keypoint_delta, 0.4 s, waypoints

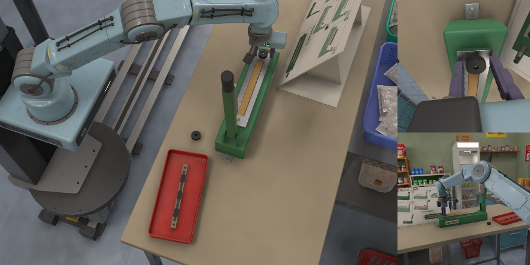R 141 1238 910, 0 100 1, 98 0 -18, 37. Base. Camera 1329, -3 89 46, 100 3 0

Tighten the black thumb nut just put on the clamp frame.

R505500497513500487485500510 B500501500
